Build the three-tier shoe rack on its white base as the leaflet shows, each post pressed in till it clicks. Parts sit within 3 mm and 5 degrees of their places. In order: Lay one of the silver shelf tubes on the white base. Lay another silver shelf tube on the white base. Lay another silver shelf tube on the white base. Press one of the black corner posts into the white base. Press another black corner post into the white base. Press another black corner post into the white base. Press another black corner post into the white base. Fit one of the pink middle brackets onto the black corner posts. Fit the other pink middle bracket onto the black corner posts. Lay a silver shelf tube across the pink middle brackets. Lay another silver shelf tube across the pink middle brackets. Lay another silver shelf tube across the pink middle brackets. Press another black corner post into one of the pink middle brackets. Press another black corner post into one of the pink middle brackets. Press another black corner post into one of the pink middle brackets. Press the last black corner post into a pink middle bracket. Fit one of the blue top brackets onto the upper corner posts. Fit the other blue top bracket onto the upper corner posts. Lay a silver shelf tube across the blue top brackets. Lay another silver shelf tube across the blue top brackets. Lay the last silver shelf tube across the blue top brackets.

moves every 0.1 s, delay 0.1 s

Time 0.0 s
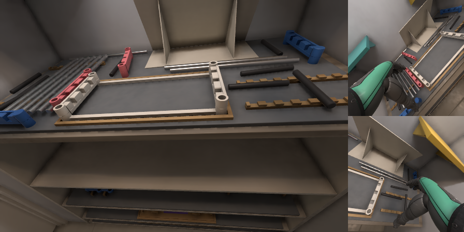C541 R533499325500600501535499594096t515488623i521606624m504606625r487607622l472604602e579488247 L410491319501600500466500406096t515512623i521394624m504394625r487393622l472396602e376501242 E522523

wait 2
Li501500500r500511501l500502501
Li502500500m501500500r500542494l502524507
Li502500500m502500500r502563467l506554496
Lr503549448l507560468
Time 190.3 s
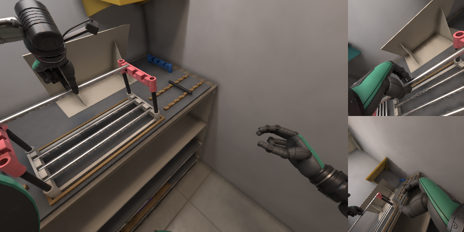C547 R555586313405500530530500595028t515526624i524568626m506568626r490540566l479540559e621551206 L417570346500600499576500435011t515467625i524441626m506441626r490457556l478458551e377516267 E514543

L499503499501500499500
hold
hold
hold
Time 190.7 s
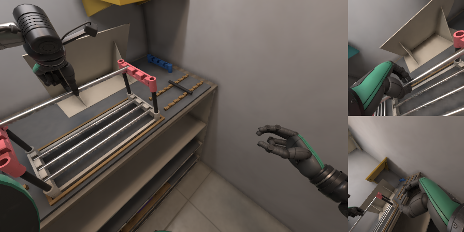C547 R555586313405500530530500595028t515526624i524568626m506568626r490540566l479540559e622551206 L417571345501600500576499435011t515467625i524441626m506441626r490457556l478458551e376519266 E514543

L500501500t502489496i499507497m500505498
L500503500t501496499i500502499m500502499
L500503500t500501500i500499500m500499500
L500498500t500501500i500499500
L500482500500501500500t500501500i500498500m500498500
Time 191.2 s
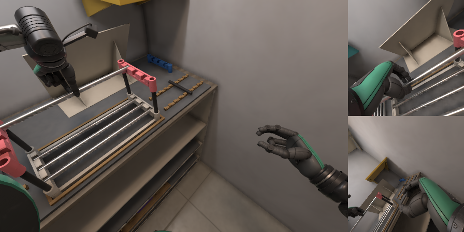C547 R555586313405500530530500595028t515526624i524568626m506568626r490540566l479540559e622551206 L417572345501600500576499435013t515468625i524440626m506440626r490457556l478458551e376520266 E514543

L500467500499503500500t500502500i500497500m500497500e500496498
L498463503499508501500t500506500i499492500m500493500r500501504l500501503
L496471507499513503500
L494488514501517504500r500503504l501502506
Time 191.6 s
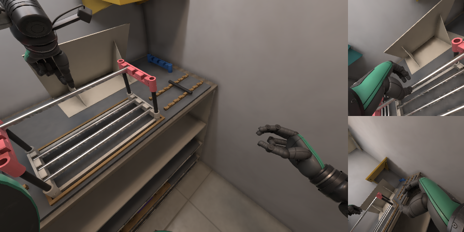C547 R555586313405500530530500595028t515526624i524568626m506568626r490540566l479540559e621551206 L416562346501600499573499431020t515471625i524436626m506436626r490458557l478459552e376518266 E514543

L492506518502518505500r500501505l500501503
L490520520503519505500r500501505l500500503
L489525520503519505500r500500504l500500502e497554496
L485528520503519505500e500560492
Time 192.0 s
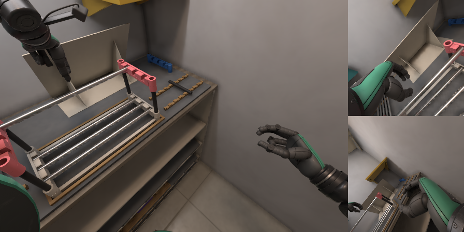C547 R555586313405500530530500595028t515526624i524568626m506568626r490540566l479540559e621551206 L413560351495600501556504418027t515474625i523432626m506432626r490460562l478460557e375527265 E514543

L479530519504519505500e504557488
L471534517504519505500r500500501l501500501
L463535515503518505500
L457535512503515505500
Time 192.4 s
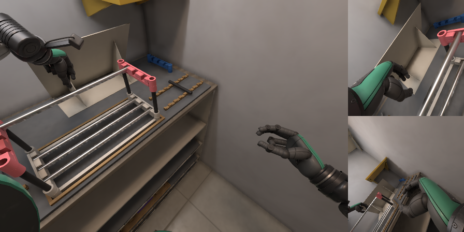C547 R555586313405500530530500595028t515526624i524568626m506568626r490540566l479540559e622551206 L404574360489599509528511405028t515474625i523432626m506432626r490460565l478460559e376550260 E514543

L454534508502514504500l500501501
L452532502501513503500
L453530494499513502500
L456527482495514502500
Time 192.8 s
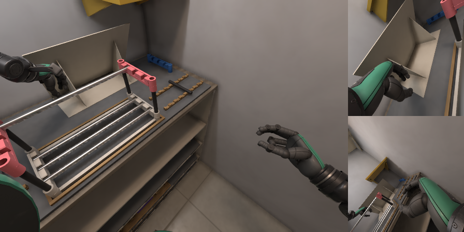C547 R555586313405500530530500595028t515526624i524568626m506568626r490540566l479540559e622551206 L386587363486598513508515401028t515474625i523432626m506432626r490460566l479461560e378562252 E514543

L460523471492515503500
L466518461489515502500
L473514455487515502500e499499478
L480510450486514502500
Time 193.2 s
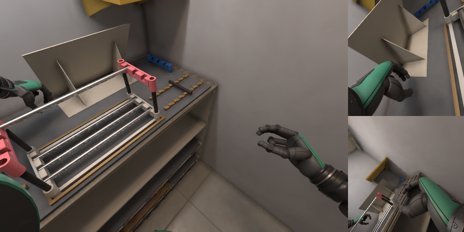C547 R555586313405500530530500595028t515526624i524568626m506568626r490540566l479540559e622551206 L369597352486599507488505401028t515474625i523432626m506432626r490460566l479461560e379565243 E514543

L484507448485514502500
L488506446484514502500
L489504446484514502500
L490505446484514501500
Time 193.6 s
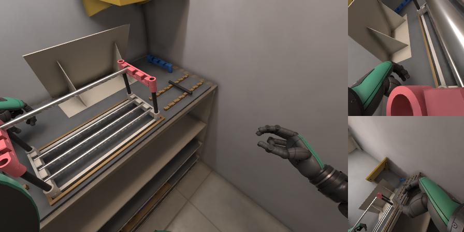C547 R555586313405500530530500595028t515526624i524568626m506568626r490540566l479540559e622552206 L363601333484598493471488405028t515474625i523432626m506432626r490460566l479461560e380565234 E514543

L491505448485514501500
L492506452485515501500e499492483
L492508458486515502500
L494511473490514501500
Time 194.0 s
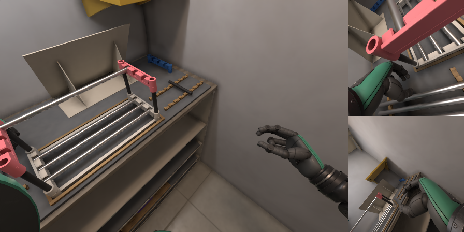C547 R555586313405500530530500595028t515526624i524568626m506568626r490540566l479540559e622552206 L358603309478594475452468418028t515474625i523432626m506432626r490460566l479461560e380564226 E514543

L497513487493512500500
L499510497496507500500
hold
hold
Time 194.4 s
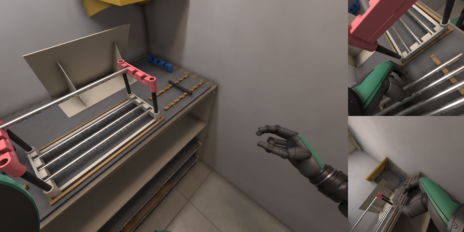C547 R555586313405500530530500595028t515526624i524568626m506568626r490540566l479540559e622552207 L356607301474592470440460430028t515474625i523432626m506432626r490460566l479461560e380562224 E514543

hold
L493501504500500501500t500496500i501504500m500503500
L487504508499501501500t500495499i500504499m500502499l500500499
L484508510498501502500t500497500m500502500l500499500
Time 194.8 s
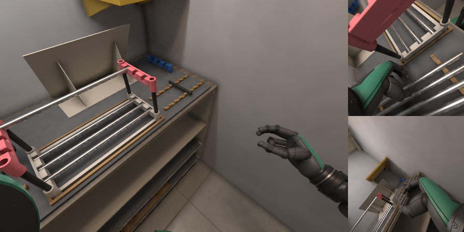C547 R555586313405500530530500595028t515526624i524568626m506568626r490540566l479540559e621552207 L356608302473591469440459431026t515474625i523433626m506433626r490460566l479461560e379562225 E514543

L485510508i500501500m500501500
L490513504
L495514500
L499510498l500501500
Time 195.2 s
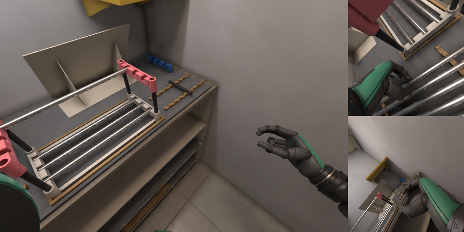C547 R555586313405500530530500595028t515526624i524568626m506568626r490540566l479540559e622552206 L350612304471590468440457433021t515471625i523436626m506435625r490460566l478460560e378561230 E514543

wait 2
L500500500
hold
Lt500494500i500506500m500505500
hold
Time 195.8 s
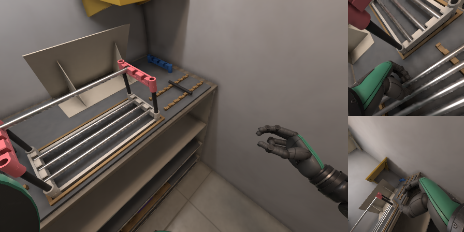C547 R555586313405500530530500595028t515526624i524568626m506568626r490540566l479540559e621552206 L349614304471590468440457432020t515471625i524436626m506435625r490460566l478461560e378561230 E514543

Lt500494500i500507500m500505500
Lt500499499i500502499
Lt501493498i499505498m500502499r500500499l501500499
Lt501487495i499507497m500504497r500500497l501499497
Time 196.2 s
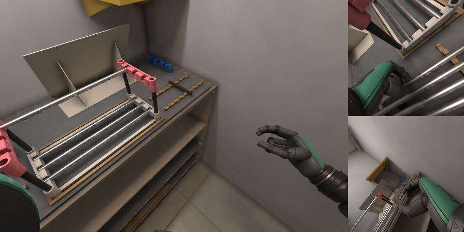C547 R555586313405500530530500595028t515526624i524568626m506568626r490540566l479540559e621552206 L349614304471590468440457432013t515468625i524440626m506439626r490460566l478461560e378561230 E514543

Lt501483494i498509497m500506496
Lt501484495m500506497r500500497l501500497
Lr500500497l500500498
Lr500500497l500500498
